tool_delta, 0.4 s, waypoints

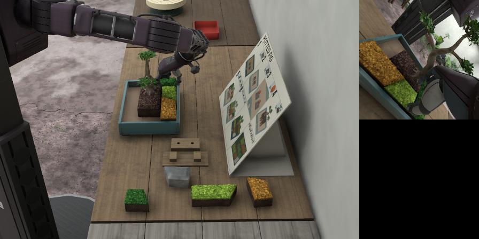R -56 849 1364, 0 96 28, -100 0 0, 32, tips 12 9 104, 13 70 105, 6 37 62, -8 34 55, -18 34 49. Base. Camera 957, -1 59 80, 100 2 0

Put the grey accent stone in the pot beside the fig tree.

R500481495505499512525t500483499i499517499m500500500r500500500l501499501 B500500500
